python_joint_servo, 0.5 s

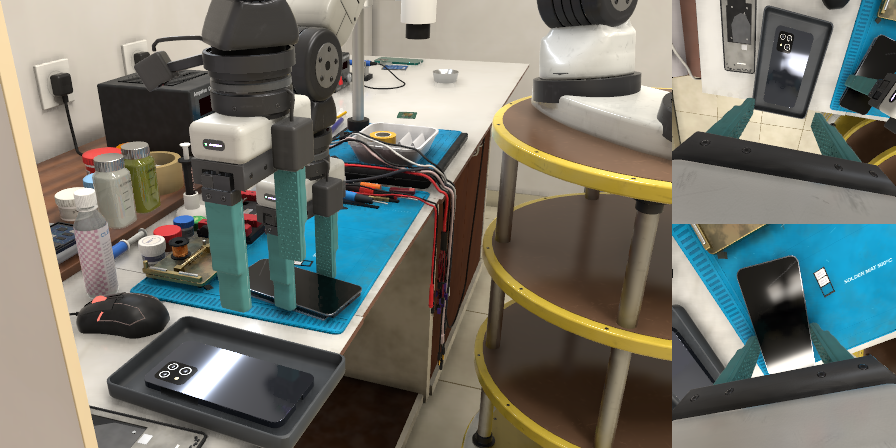R joints -14 59 10 79 -23 47 92, 664 59 803, 0 0 -100, -83 -56 1, 75. L joints 0 54 -7 59 -4 66 -51, 758 215 919, -1 0 -100, -75 -66 0, 86. Camera 895 701 1186, -36 -84 -41, -92 40 -2
right.servo_j([-0.241, 1.030, 0.168, 1.387, -0.410, 0.828, 1.604])
right.gripper.move(0.075)
left.servo_j([0.006, 0.949, -0.125, 1.031, -0.068, 1.154, -0.896])
left.gripper.move(0.086)

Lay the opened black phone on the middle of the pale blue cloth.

right.servo_j([-0.241, 1.032, 0.168, 1.386, -0.410, 0.828, 1.604])
right.gripper.move(0.089)
left.servo_j([0.006, 0.949, -0.125, 1.030, -0.069, 1.155, -0.896])
